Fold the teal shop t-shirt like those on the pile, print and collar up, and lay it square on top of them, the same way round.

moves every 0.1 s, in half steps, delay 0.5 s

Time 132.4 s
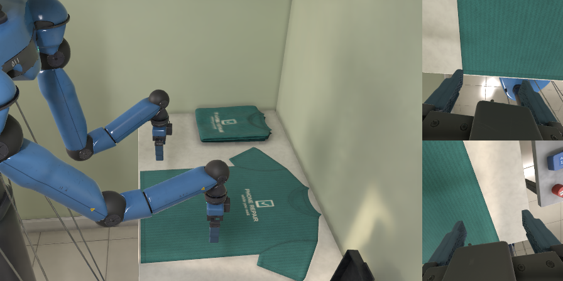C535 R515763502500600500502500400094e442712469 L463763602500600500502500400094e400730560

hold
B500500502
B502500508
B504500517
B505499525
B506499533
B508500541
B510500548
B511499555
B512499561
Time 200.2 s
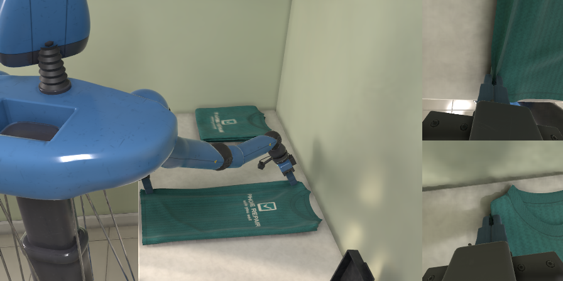C535 R601804608549587491514482403005e518734558 L453804588525595481514477404005e382768546

R498498508 L498498508
R500498510502500498530 L498498510500500500533
R498498510 L498496510
R496496509502502500514 L498496510500500500516
R498494510502500498500 L500496508
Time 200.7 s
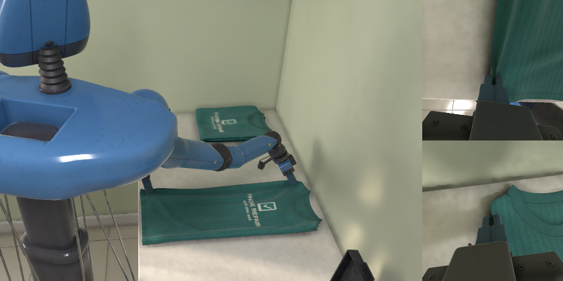C535 R601804609549587492514483402005e517734558 L453804588526595481514477404005e381768546

R498496508502500498511 L500496508502500500512
R498498508502500498500 L498496510
R500496510502500498507 L498496510500500500507
R498496510502500498500 L498496510500500500500
R498494510504500499500 L498496510502500500500
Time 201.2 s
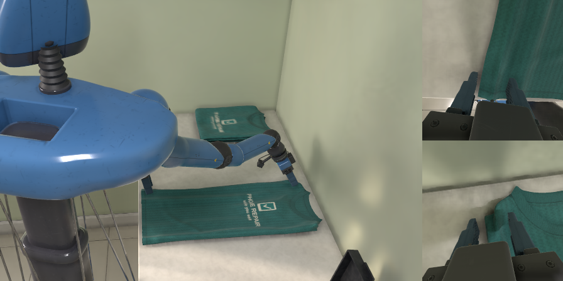C535 R601803611550586493513485402050e517733559 L452804591526595481514477404049e382767547

R498494508504500501500 L498494508504500501500
R499490506504500501500 L499490506
R499482504506500501500 L499482506506500501500
R497478504506500501500 L499478506508500502500
R496474501506500501500 L499474504508500502500
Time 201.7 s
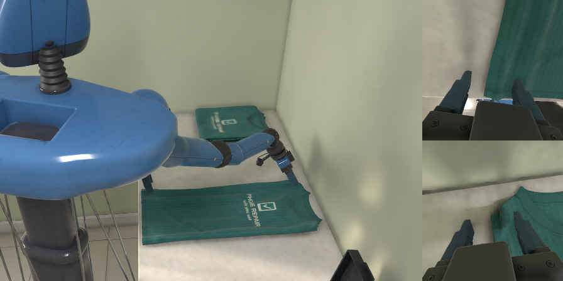C535 R600802614551586496513487402068e517733560 L452803594525595482514478403068e383767549

R494470501506500501500 L500472502510500502500
R493468496506500501500 L504470501510500500500
R489464494506500501500 L508470500508500500500
R484464491505500503500 L510468500509500498500
R482462488505500505500 L512468500511500498500
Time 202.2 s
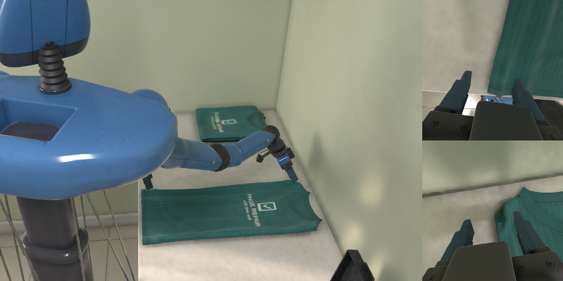C535 R600797616550586500513492401068e515736558 L452798596524596488514484402068e384766549

R484464489505500505500 L512472500509500498500
R487472491504500503500 L512478500507500497500
R493484494502500502500 L506488499504500499500
hold
hold
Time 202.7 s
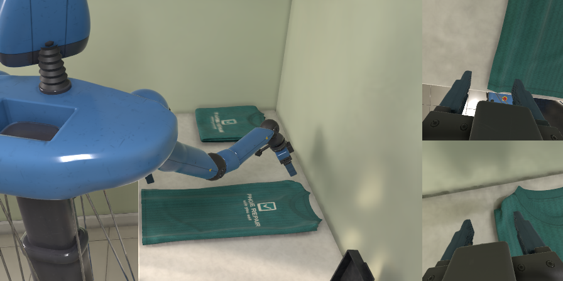C535 R596788614548588505514498401068e512743554 L454789596525597497514493401068e385766549

hold
hold
hold
R496500497500498500500 L502500500500498500500
R495500493500494500503 L506500501500494500503
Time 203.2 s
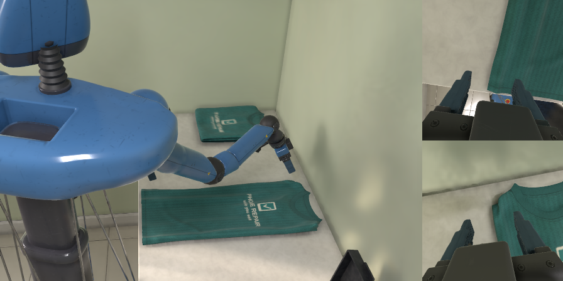C535 R594784612546588507514500401068e511744552 L455786596526597500514496401068e386765549

R493502486498490500500 L510498502498490500500
R490502480498484502500 L514500503498484500500
R485502472496478501500 L518500504498478500500
R484500468496476501500 L522500504498476500504
R481502465494474501500 L525500505498474498500
R479504465494470501503 L525502505496470497500
R479504463494470501500 L525500507496468499500
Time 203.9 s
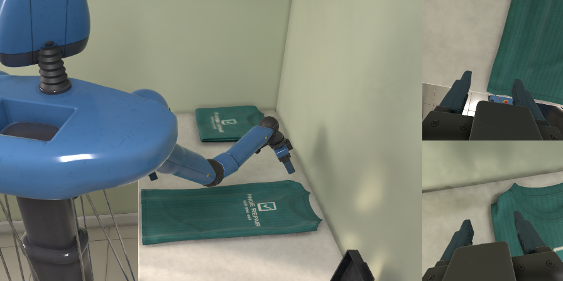C535 R593784610546588509520499402071e510748549 L457786596526597501520496402068e388765549

R477504461494470501500 L527500508496470499500
R479504463494470501500 L527500506498470498500
R479502463494470501500 L527502506498468498503
R479502463494470499500 L527500506496470497500
R477504461494468499503 L527500508498470498504
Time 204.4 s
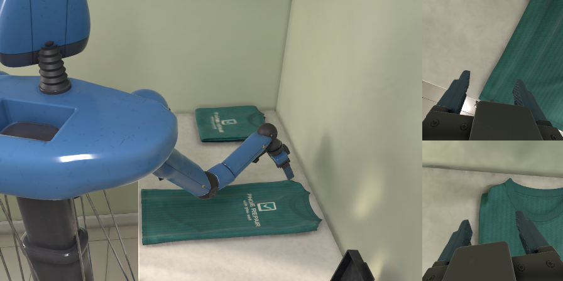C535 R589785602543589515541495409074e506754542 L463787598526596505541493409073e390764550

R477504463494468499500 L527500506498470498500
R479504461494470499504 L527500506499470496503
R479504461494470499500 L525502505499468496500
R479502463494470499500 L527502506498468498500
R479502463495470497500 L527500506498470498500
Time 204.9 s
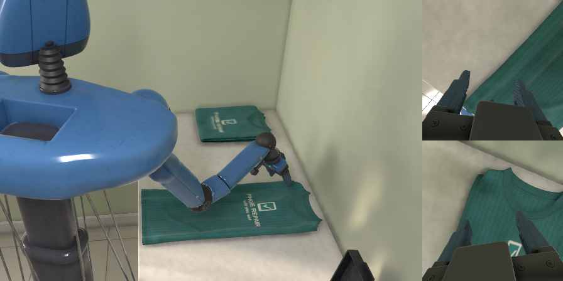C535 R583786592537590521566490425074e501761533 L470787600526596510566490426073e395761551

R479504463495470497503 L527500506499470496500
R477504463495470497500 L527500508499470496500
R479502463495470497500 L525502505499470496504
R479504461495470497500 L527500506499470496500
R477504463497470495500 L527500506499470496505
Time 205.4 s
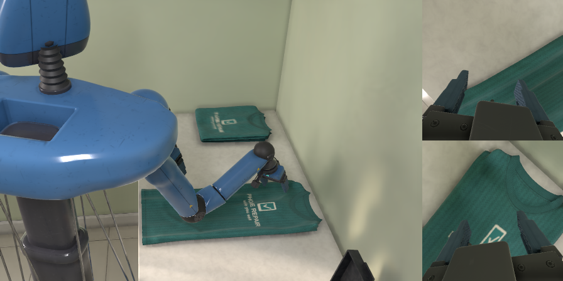C535 R577787581532591527585486449078e497765526 L478788601524596516585487449078e401758551

R477504463497470495500 L527500508501470496500
R479502463497472495503 L525502505500470498500
R481502465497474495500 L525500505500472498500
R482504468496474497500 L524500505501474496500
R485502472496478497500 L520500504501478496500
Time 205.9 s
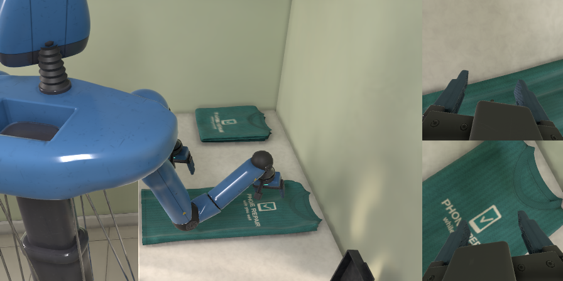C535 R571788571526591531595480476081e491768519 L486788603522595521596483476078e406755552

R486502479498482498500 L516500503500482498500
R491502484498488498500 L509498504500488498500
R496500491498494498500 L504500503500492498500
L502500500
hold
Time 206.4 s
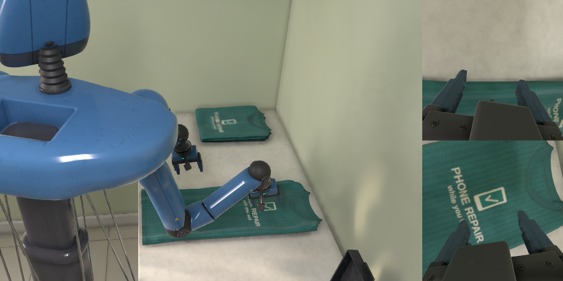C535 R565788561522591535597476503084e486770514 L493789605518595527598481503083e413749553

hold
hold
R498500502500498500500 L498500502
B500500499
R497498504 L497498504 B500500497
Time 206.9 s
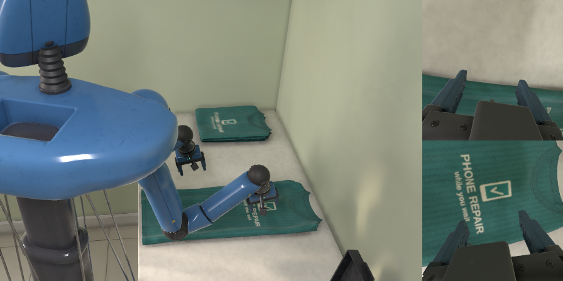C535 R563789557520591536596474513084e484771512 L495789606516594529597479514083e416747553

R496498507 L495498505500498500500 B500500496
R498500510500498500500 L493500505 B500500496
R496500511 L493500507500498500500 B500500496
R495498513500498500500 L491500506500498500500 B499500494
R495498513500498500500 L490500508500498500500 B499500493
R493500515502496500500 L488500508500496500500 B500500492
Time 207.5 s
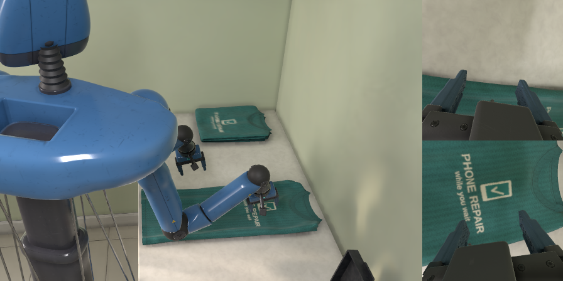C535 R563789557520591536596474513084e484771512 L496789606517594529597479513083e416747553

R492500519502496500500 L488498510 B500500492
R492500521500496500500 L485500511500496500500 B500501491
R493498523500496500500 L483500513500496500500 B500501490
R491498525500496500500 L483498515500496500500 B500500489
R491498525500496500500 L483498515500494500500 B499500488
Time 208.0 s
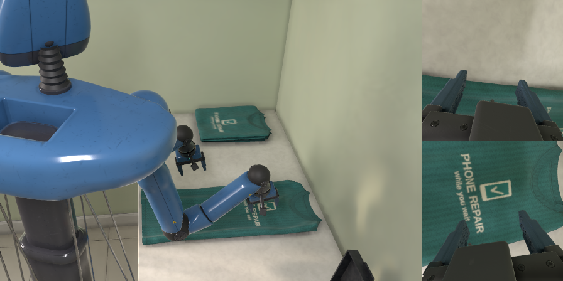C535 R563789557520591536596474513084e485771511 L496789606517594529597479514083e416748554

R490500527500494500500 L483500515500494500500 B499500487
R488500528500494500500 L480500516500496500500 B500500486
R488500530500494500500 L478500518500494500500 B500501486
R489500533500494500500 L478500520500494502500 B499501485
R487498534500494500500 L476500520500494500500 B499500485
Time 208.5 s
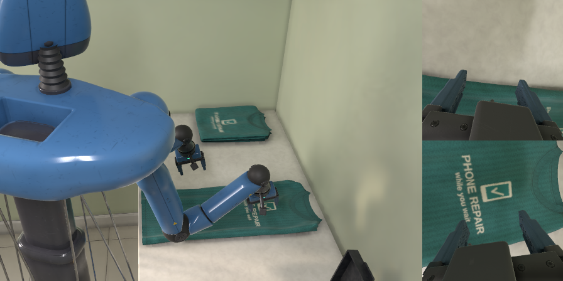C535 R563789557520591536596474513084e485771509 L495789606517594529597479514083e415750554

R485498534500494500500 L476498518500494500500 B500500484
R487500536502494500500 L476500520500494500500 B500501483
R486500538502494500500 L475500521500492500500 B499501482
R484498540500492500500 L473500523500492500500 B499500482
R483498542500492500500 L470498525500492500500 B500500481
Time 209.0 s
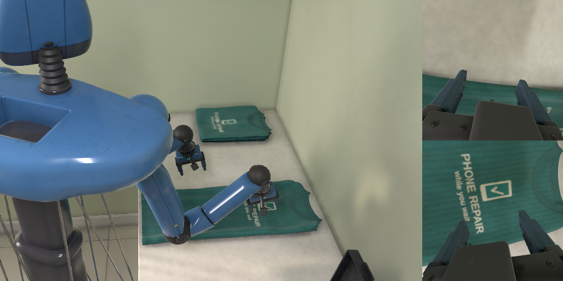C535 R563789557520591536596474514084e486770507 L495789606517594529597479514083e416751555

R485500542500492500500 L471498523500492500500 B500501480
R485500544500492500500 L472500525500492500500 B499501480
R483498545500492500500 L470502527500492500500 B499501480
R481498543500492500500 L468500526500492500500 B499501479
R481500545500492500500 L466498526500492502500 B499500478
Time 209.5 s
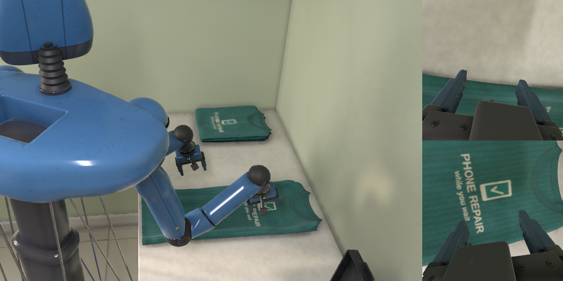C535 R563789557520591536596474513084e487770504 L496789606517594528597479514083e416754556

R482500547502490500500 L466498526500492502500 B499500478
R484498548502490500500 L468500526502490500500 B500501478
R482498549500492500500 L468500528502490500500 B500501477
R479500551500492500500 L465500530500492500500 B499501476
R479500551500490500500 L465500530500492500500 B499501477
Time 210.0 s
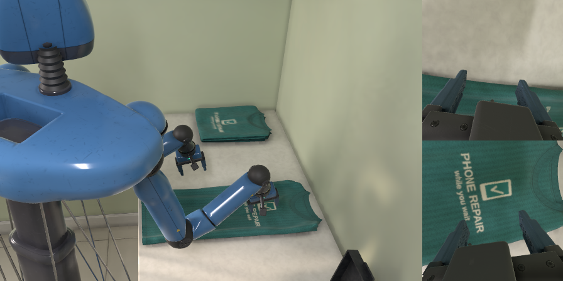C535 R563789557520591535596474513084e488769502 L496789605517594528597479513083e416755557

R480498549500490500500 L464500527500490500500 B499501477
R479498551500490500500 L465498530500490500500 B499500476
R481500553502490500500 L465500530500490500500 B499500475
R481500553502490500500 L463500529500490500500 B500501475
R481498551500490500500 L463500531500490500500 B500501476
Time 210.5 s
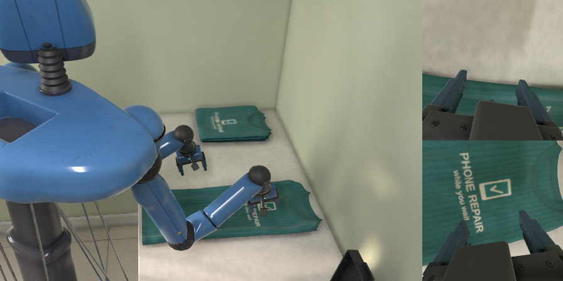C535 R563789557520591536596474513084e489768499 L496789605517594528597479513083e416758559

R479498553500490500500 L463500531500490500500 B499501476
R479500555500490500500 L463500531500490500500 B499501475
R479498553500490500500 L463498529502490500500 B499501474
R479498553500490500500 L463498529502490502500 B499500475
R479500553502490500500 L465500530500490502500 B499500476
